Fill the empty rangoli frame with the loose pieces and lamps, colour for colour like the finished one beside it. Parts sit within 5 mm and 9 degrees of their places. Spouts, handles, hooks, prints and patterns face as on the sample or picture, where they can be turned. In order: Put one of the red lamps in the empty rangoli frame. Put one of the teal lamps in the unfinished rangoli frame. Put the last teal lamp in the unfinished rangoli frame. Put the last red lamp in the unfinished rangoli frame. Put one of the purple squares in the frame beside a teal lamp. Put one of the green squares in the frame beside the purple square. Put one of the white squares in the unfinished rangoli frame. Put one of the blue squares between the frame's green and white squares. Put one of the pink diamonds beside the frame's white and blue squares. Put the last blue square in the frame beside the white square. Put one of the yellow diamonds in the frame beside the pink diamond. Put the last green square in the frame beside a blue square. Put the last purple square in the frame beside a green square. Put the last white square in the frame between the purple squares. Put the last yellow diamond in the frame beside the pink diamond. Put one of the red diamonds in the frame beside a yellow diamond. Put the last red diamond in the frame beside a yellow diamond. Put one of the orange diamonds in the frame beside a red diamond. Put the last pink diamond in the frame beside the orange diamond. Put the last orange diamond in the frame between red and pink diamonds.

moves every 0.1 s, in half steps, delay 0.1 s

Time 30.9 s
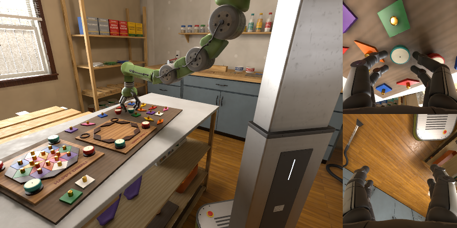C522 R694574527500600500402500480126t518426647i518574647m482574647r482426647e655539467 L435602525494599509413500450048t518532647i518468647m482468646r482532647e501537475

Lt500494500i500505500m500505500r500495500
Lt500495500i500505500m500503500r500495500
Lt500496499i500505499m500505499r500495499
Lt500494498i500510497m500509498r500491498
Lt500491497i500514496m500512497r500488497
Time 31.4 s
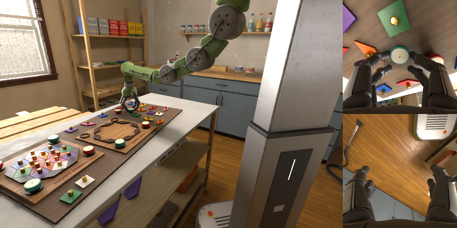C522 R694574527500600500402500480126t518426647i518574647m482574647r482426647e655539467 L435602525494599509413500450038t518527647i518472647m482476646r482525646e501537475

L502492498r500491497
L502484498t500490497i500514496m500507498r500494498
L500470496t500492498i500512497m500501500r500499500
L500454492500498500500t500494498i500510498m500497501r500503501
L493448478500492500500t500495499i500508499m500495502r500505502
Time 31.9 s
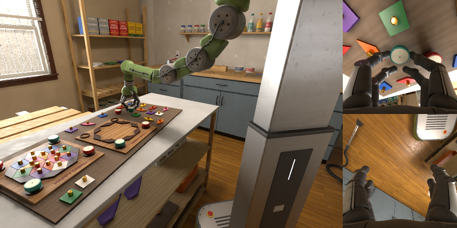C522 R694574527500600500402500480126t518426647i518574647m482574647r482426647e655539467 L434598525494599509413500450036t518526646i518473646m482487643r482515643e501536475

L484456459500486500500t500496499i500506499m500494502r500506502
L473470437500480500500
L464486418500472498500i500506499r500503501
L460494408500468500500
L460498404500468500500t500495499i500507498m500501500r500499500
